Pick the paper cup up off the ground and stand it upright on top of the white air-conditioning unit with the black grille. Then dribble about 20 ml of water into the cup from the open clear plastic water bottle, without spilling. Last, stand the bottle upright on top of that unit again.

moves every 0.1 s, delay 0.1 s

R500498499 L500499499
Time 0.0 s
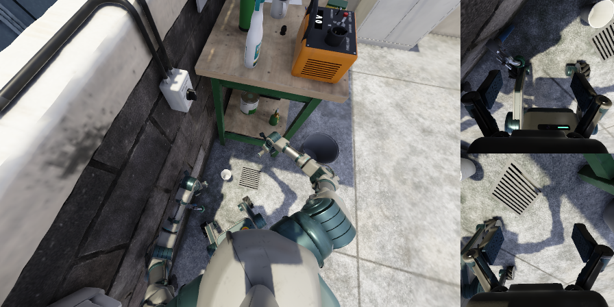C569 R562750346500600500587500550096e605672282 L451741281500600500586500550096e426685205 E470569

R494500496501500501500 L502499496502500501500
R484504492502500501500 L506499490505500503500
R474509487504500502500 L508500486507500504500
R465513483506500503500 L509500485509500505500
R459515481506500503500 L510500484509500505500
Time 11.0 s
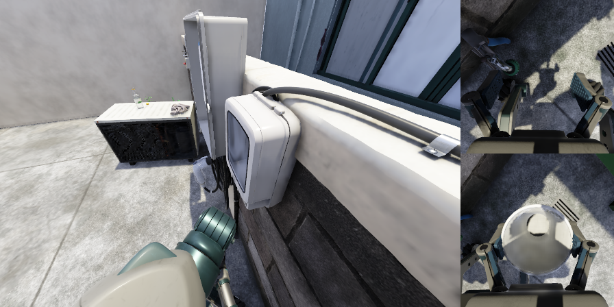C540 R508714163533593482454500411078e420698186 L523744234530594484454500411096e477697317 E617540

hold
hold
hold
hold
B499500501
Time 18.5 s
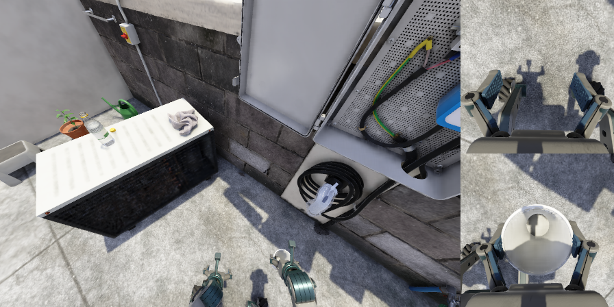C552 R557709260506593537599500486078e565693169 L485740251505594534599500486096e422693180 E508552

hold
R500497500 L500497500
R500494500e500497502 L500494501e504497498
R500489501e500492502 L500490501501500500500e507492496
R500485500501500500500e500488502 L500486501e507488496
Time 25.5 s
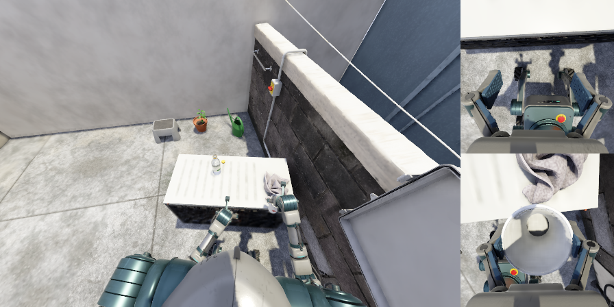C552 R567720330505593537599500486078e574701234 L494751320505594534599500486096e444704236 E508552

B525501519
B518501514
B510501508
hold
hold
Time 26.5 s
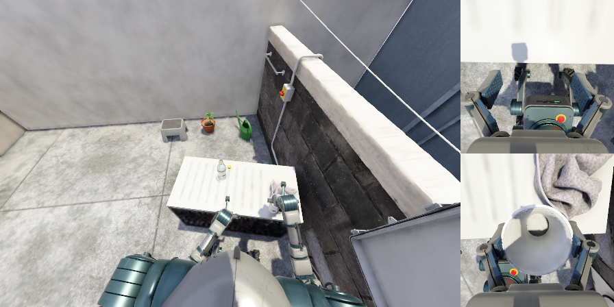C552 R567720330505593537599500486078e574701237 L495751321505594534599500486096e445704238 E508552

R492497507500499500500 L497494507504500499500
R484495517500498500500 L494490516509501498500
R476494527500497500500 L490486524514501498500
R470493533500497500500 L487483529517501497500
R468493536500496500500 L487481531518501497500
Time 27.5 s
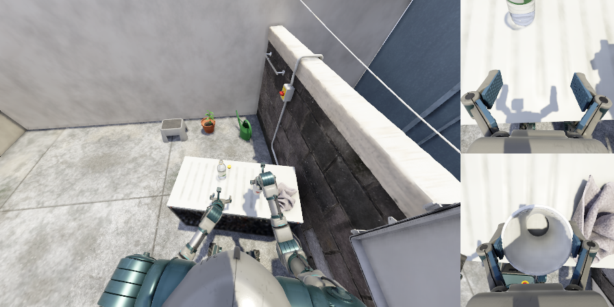C552 R544719361501593537600500496078e562694266 L486736347514565575598499482096e434703241 E508552

R474504540501496500500 L488480532519501497500
R475506537501497500500 L488481533518501497500
R481513528501497500500 L491486536516500497500e504500516
R488520517 L496492537513500498500
R495521508 L500497536509500499500
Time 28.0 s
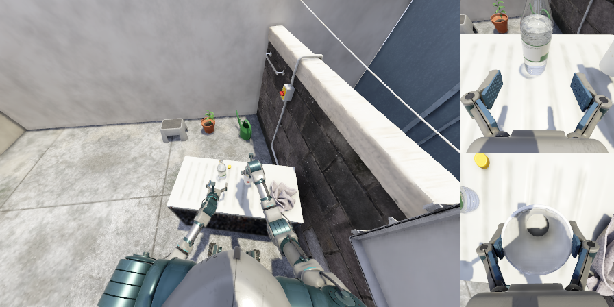C552 R532725381500593537600499503078e553682283 L481728367518537591598500481096e433703246 E508552

R499518502 L503502533505500499500
R501514498 L506505528
R501510498 L505505522
R501505499 L503503511
R501500498500500500518
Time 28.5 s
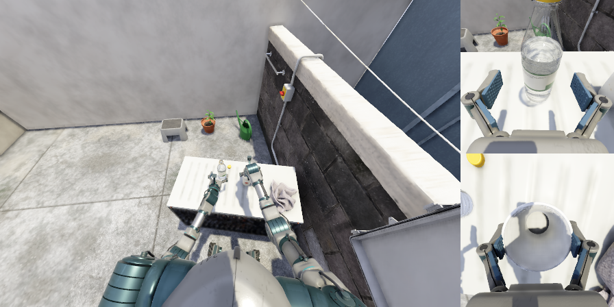C552 R530734382499593537600500503078e551681284 L482731382519530593598500480096e441702258 E508552

L501498499
L501498499
hold
hold
hold
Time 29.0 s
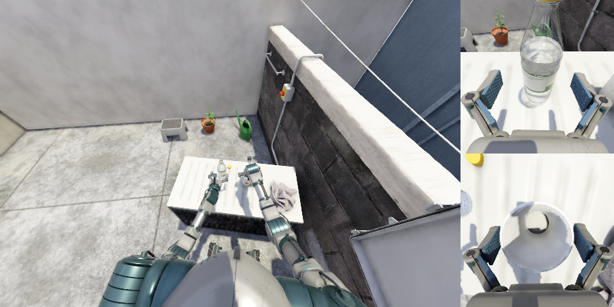C552 R531734382500593537600499503096e551681284 L482731382519531593598500480096e441702259 E508552

hold
hold
L501498499
hold
hold
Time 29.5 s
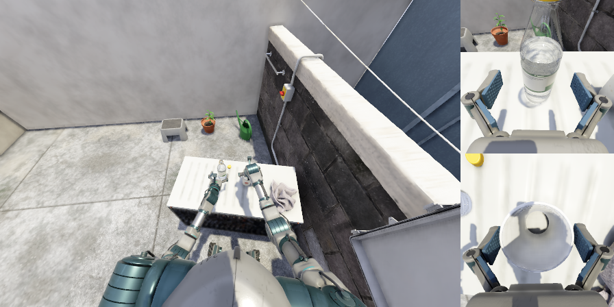C552 R531734382500593537600499503096e551681284 L482731382519531593598500480096e441702259 E508552

hold
R501487494 L503503505
R501477490 L505508513
R502473487501499501500 L506508518
R505473485501497501500 L506506520
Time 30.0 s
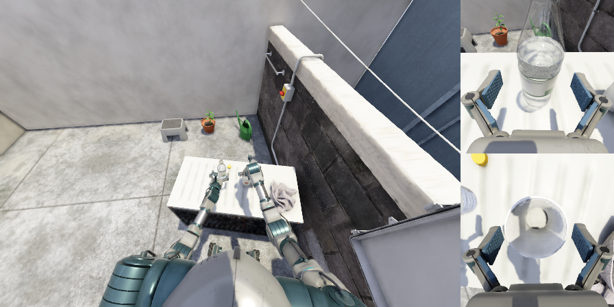C552 R531728379499593538600500503096e552683282 L484734387519531593598500480096e444702262 E508552

R512475480502492501500 L504504519
R519477474504487502500 L504504516500500500474
R524478469505484502500 L502501508
R526478468506483502500 L502498501500500500465
R526478468506483502500
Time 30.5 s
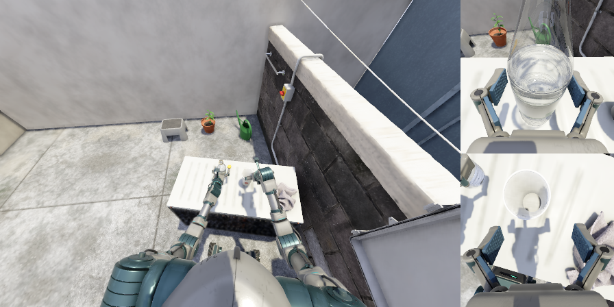C552 R539715366488589543597501524096e563691271 L486737395519530593598500480076e451698271 E508552

R525479468506482502500
R524479469506482502500
R523480470505484502500 L499497499
R519484476504487502500 L499490499500500501500
R513488483503491502500 L500482499500500502500
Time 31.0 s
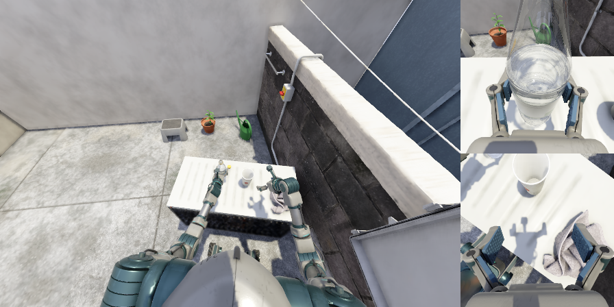C552 R552704350471583547585500553096e581695256 L485736395519531593598500480062e451698271 E508552

R506492490502495501500 L503481499501500505500
L503485498502500508500
R500499499 L505490497503500511500
L506494497503500514500e511499500
L507495497503500516500
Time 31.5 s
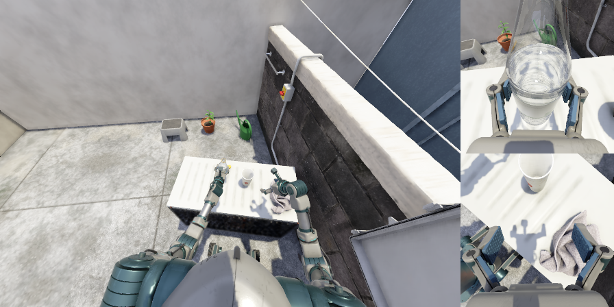C552 R555702347467582547581500558096e586695252 L487730394514530594597515481062e450699270 E508552

L508495497504500518500
L508495496504500518500
L508495496503500518500
L508495496503499518500
L509495497504499518500
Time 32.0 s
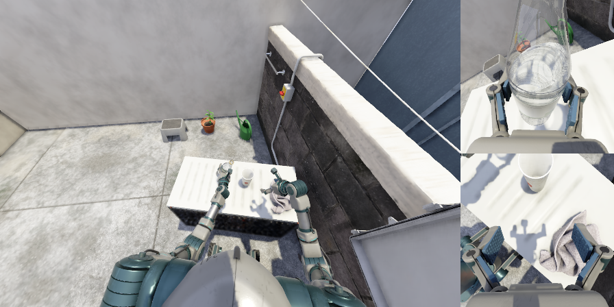C552 R555702347467582547581500558096e585695252 L492729393504527596586549483062e457698269 E508552

L510495496504500517500
L509494496503500517500
L509494497503500518500
L509494497504500518500
L509494496504500517500
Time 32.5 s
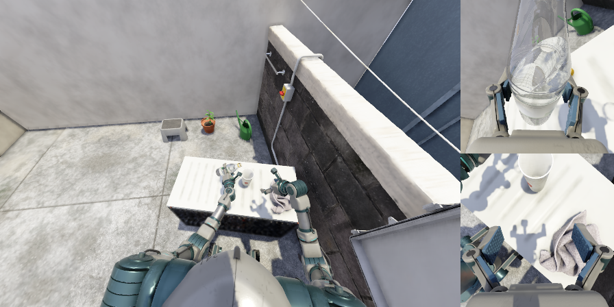C552 R555702347467582547581500558096e585695252 L497727392496520598564576487062e462697270 E508552

L509494496503500517500
L508495497503500515500
L506495498502500512500
L504496498501500509497
L502496498501500506500
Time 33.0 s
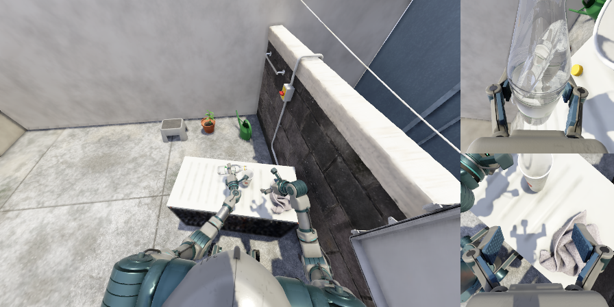C552 R554702347467582547581500558096e585695252 L502725390491513599540591492062e464695273 E508552

L500497498501500503500
hold
hold
hold
L499497499500500501500
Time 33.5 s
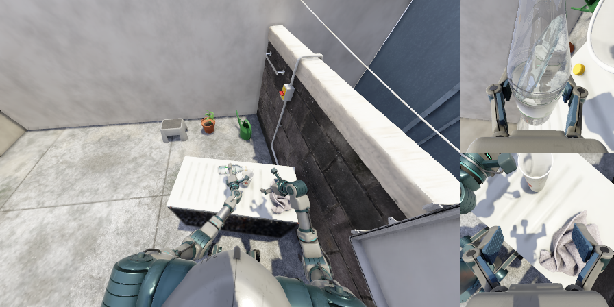C552 R554702347467582547581500558096e585695252 L502725390491512599537593493062e464695273 E508552

hold
hold
hold
hold
R498498499
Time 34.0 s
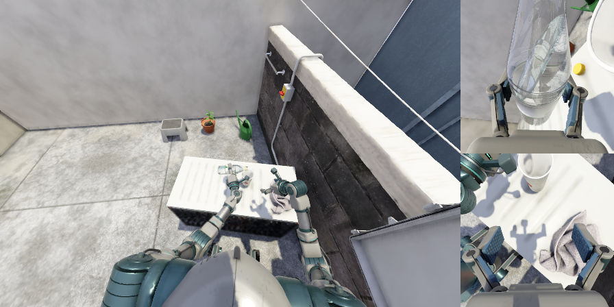C552 R554702347467582547581500558096e585695252 L502725390490512599536593492062e464695273 E508552

L498498499
hold
hold
hold
hold
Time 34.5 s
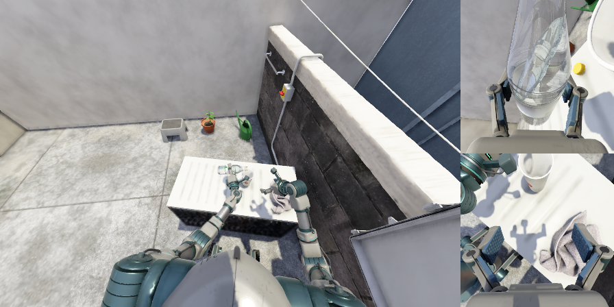C552 R554702347467582547581500558096e585695252 L502725390490512599536593492062e464695273 E508552

hold
hold
hold
hold
hold
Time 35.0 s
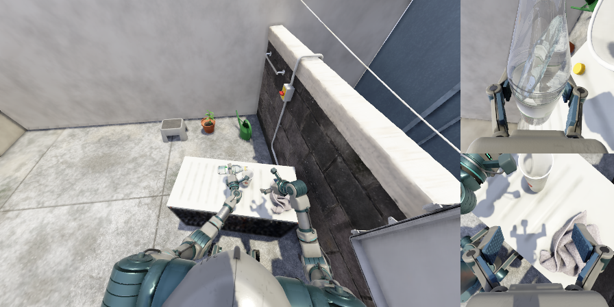C552 R554702347467582547581500558096e585695252 L502725390490512599536593492062e464695273 E508552

L499496499501500501500
L499495499501500503500
L498494499501500505500
L497493499501500506500
L497492499502500507500
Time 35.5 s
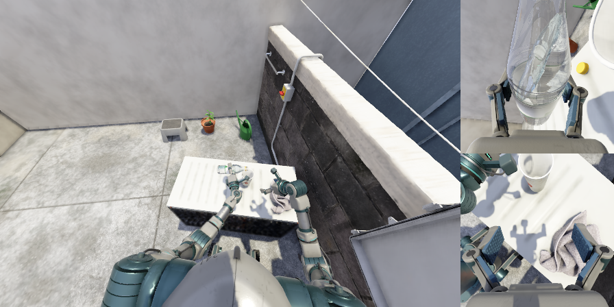C552 R554702347467582547581500558096e585695252 L502724390490510599531595494062e464695273 E508552

L498491499502500508500
L498491500502500508500
L498493499501500507500
L498494499501500505500
L499495499501500503500
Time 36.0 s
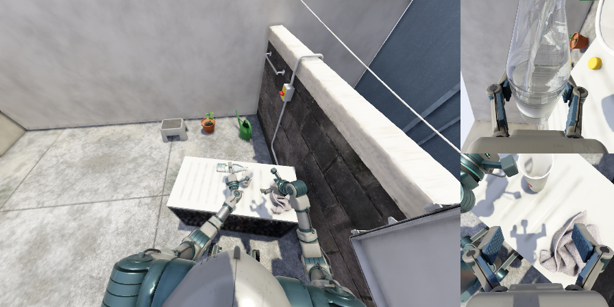C552 R554702347467582547581500558096e585695252 L501721390489506599518598496062e463695273 E508552

hold
hold
hold
hold
L499497499
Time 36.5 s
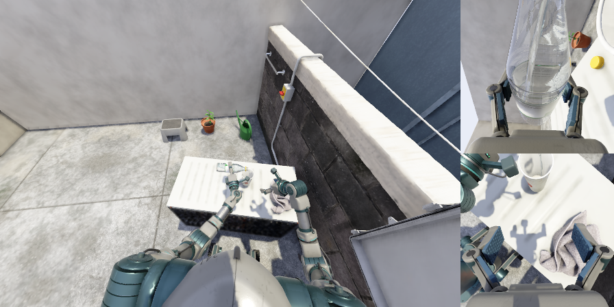C552 R554702347467582547581500558096e585695252 L501721390489505599516599497062e463695274 E508552

hold
hold
hold
hold
hold
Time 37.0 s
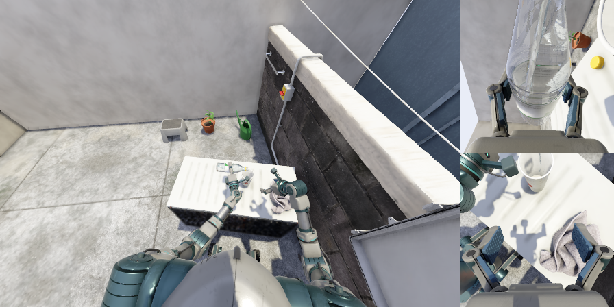C552 R554702347467582547581500558096e585695252 L501721390489505599516599497062e463695273 E508552

hold
hold
hold
hold
hold
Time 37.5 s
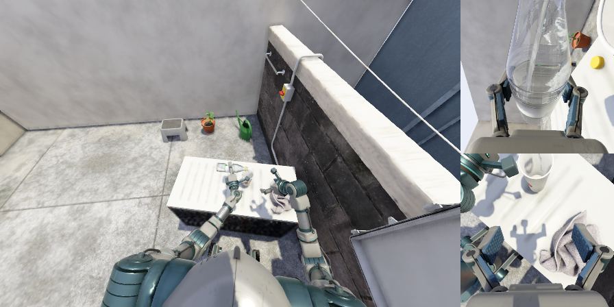C552 R554702347467582547581500558096e585695252 L501721390489505599516599497062e463695273 E508552

hold
hold
hold
hold
L500500499499500497500
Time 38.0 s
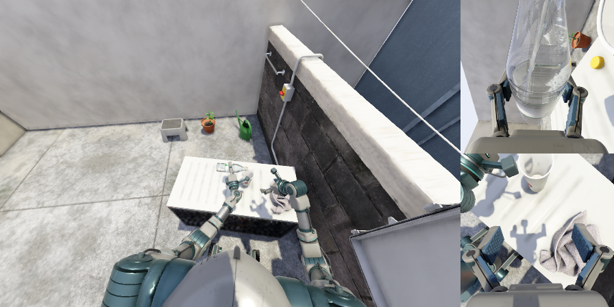C552 R554702347467582547581500558096e585695252 L501721390489505599516599497062e463695273 E508552

L501502499499500493500
L501505498498500489500
L501507498497500486500
L499506499497500484500
L495505500497500483500
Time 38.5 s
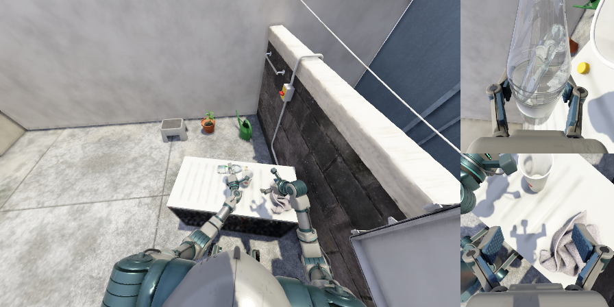C552 R554702347467582547581500558096e585695252 L502725390490511599535593493062e464695273 E508552

L492503501497500483500
L489501501497500483500
L488500501497500482500
L488500502497500482500
L488500502497500483500
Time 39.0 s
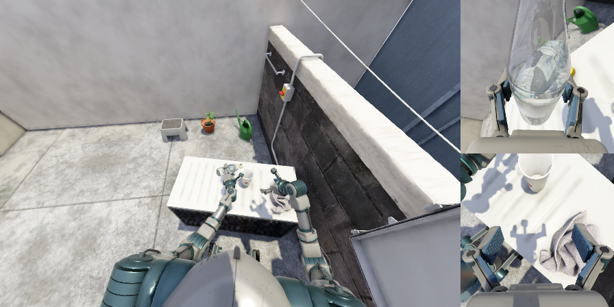C552 R554702347467582547581500558096e585695252 L497727391496520598565575488062e461697271 E508552

L488500501496500483500
L489500501497501483500
L489500502497501483500
L489501502497500483500
L491500501497500482500
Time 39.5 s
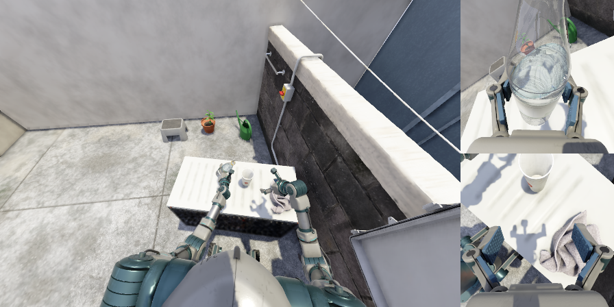C552 R554702347467582547581500558096e585695252 L491729393504527596586548483062e458698269 E508552

L491501501496500482500
L491501501497500483500
L492501501497500484500
L491502501497500484500
L493501501498500486500
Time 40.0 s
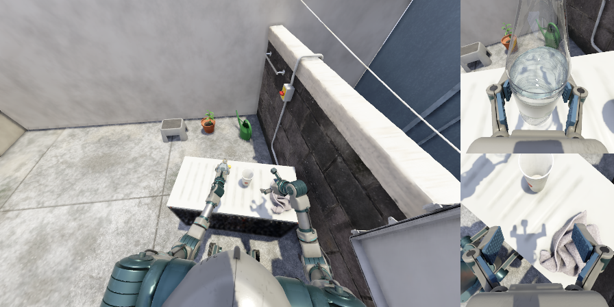C552 R554702347467582547581500558096e585695252 L487731394514531594597516481062e452699270 E508552

L494503500498500490500
L496504500499500493500
L497506500499500496500
L499507499
L499506499
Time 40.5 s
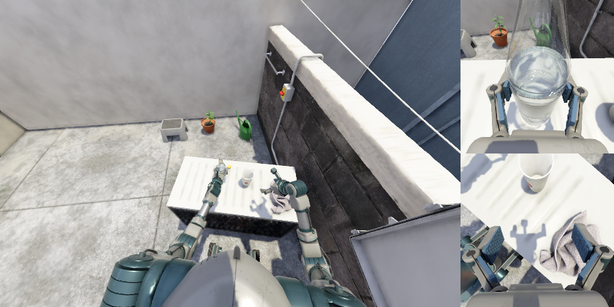C552 R554702347467582547581500558096e585695252 L485735395518531593598500480062e449699271 E508552

L500503499500500500500
L500499499
hold
R499499499
hold
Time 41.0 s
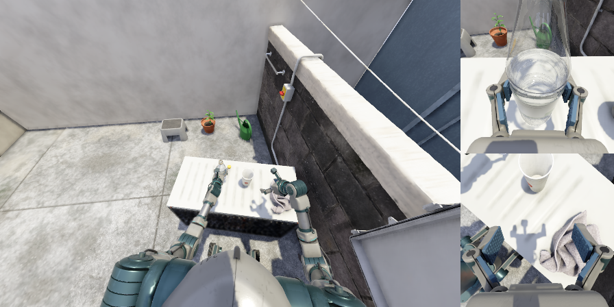C552 R554702347467582547581500558096e585695252 L485736395518531593598500480062e451698271 E508552

L499498499500500500504
L499499499500500500503
L499499499500500500510
hold
hold
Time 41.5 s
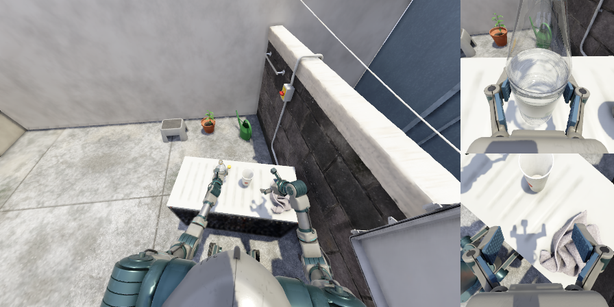C552 R554702347467582547581500558096e585695252 L485737395518531593598500480069e451698271 E508552

hold
L500498499500500500516
hold
hold
L499499499
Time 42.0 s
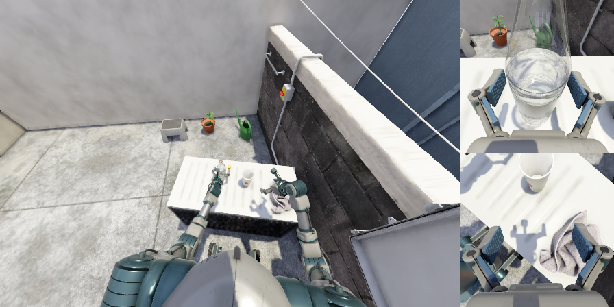C552 R554702347467582547581500558096e585695252 L485737395518531593598500480088e451698271 E508552

L499499499500500499508
L498496493
L496493484
L494491476
L494489470
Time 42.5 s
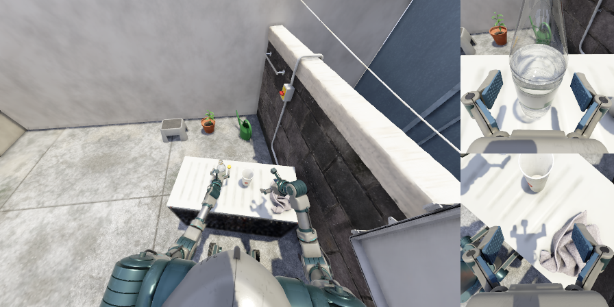C552 R554702347467582547581500558096e585695252 L484735390519531593598500480096e448700268 E508552

L494488467
L493488467
L494489472e484503477
L495492478e487502483
L497495486e494501489
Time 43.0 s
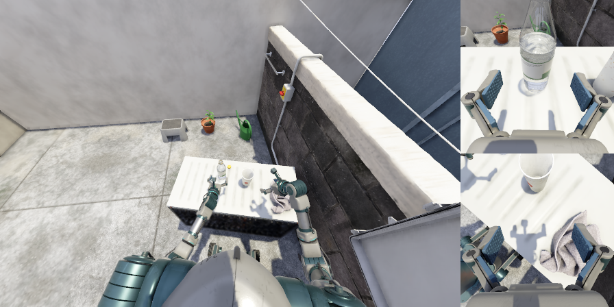C552 R554702347467582547581500558096e585695252 L481730374519531593598500481096e439703253 E508552

L498497494e499500496
Le501500500
hold
hold
hold
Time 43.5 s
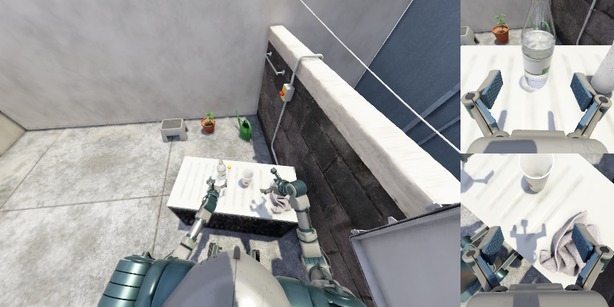C552 R554702347467582547581500558096e585695252 L480729372519531593598500481096e437703249 E508552

hold
hold
hold
hold
hold
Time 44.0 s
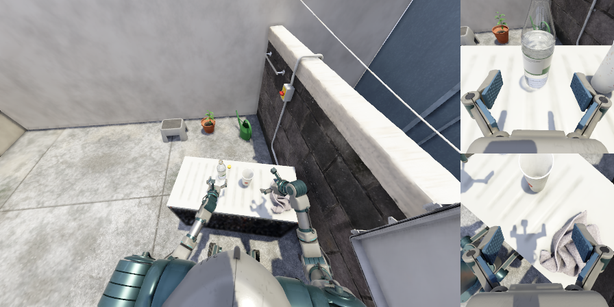C552 R554702347467582547581500558096e585695252 L480729372519531593598500481096e437703249 E508552

hold
hold
hold
hold
hold
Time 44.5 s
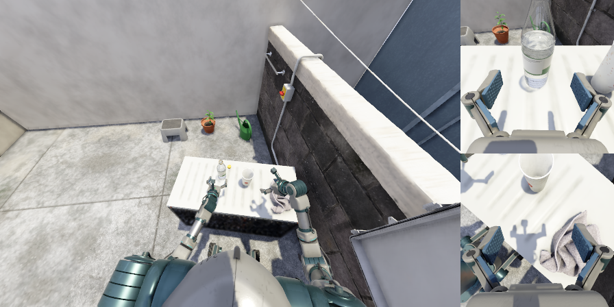C552 R554702347467582547581500558096e585695252 L480729372519531593598500481096e437703249 E508552

hold
hold
hold
hold
hold
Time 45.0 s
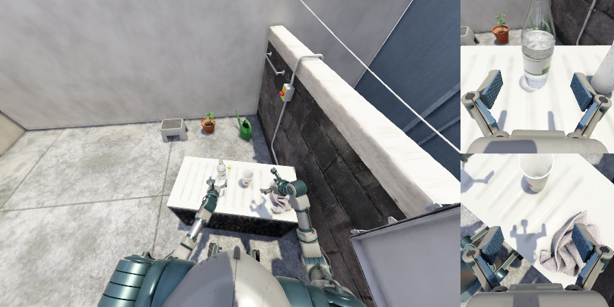C552 R554702347467582547581500558096e585695252 L480729372519531593598500481096e437703249 E508552

done
